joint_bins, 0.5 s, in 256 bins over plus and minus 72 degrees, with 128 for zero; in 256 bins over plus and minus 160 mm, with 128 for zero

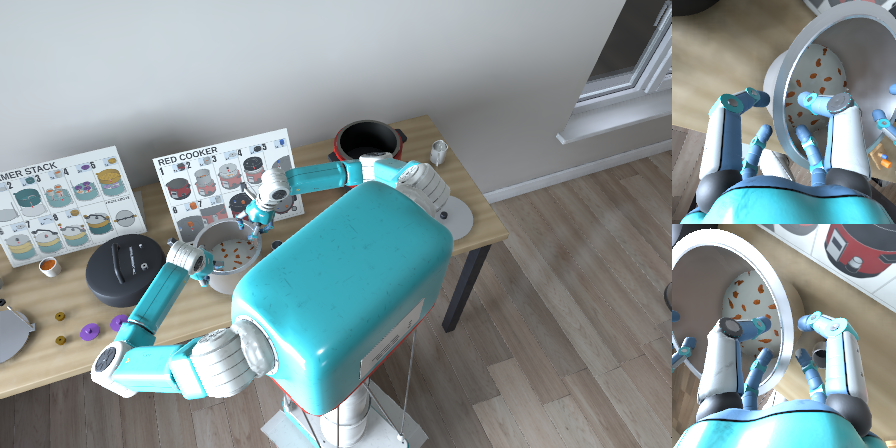R joints 43 31 -53 100 -133 72 16, 470 -74 135, 28 34 -90, -60 -66 -44, 43, tips 0 -28 123, 29 0 123, 0 29 123, -28 0 123. L joints 44 38 -58 107 -134 71 29, 455 105 136, 32 -29 -90, 70 -57 43, 45, tips 0 29 123, 29 0 123, 0 -29 123, -29 0 123. Torso joints 574. Base. Camera -342 372 1356, 42 -42 -80, -71 -70 -1

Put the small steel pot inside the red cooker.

128 128 128 128 128 128 128 54 128 134 128 124 128 128 128 124 128 134 128 128 128 128 128 128 128 128 128 61 128 123 128 124 128 128 128 132 128 132 128 128 128 128 128 128
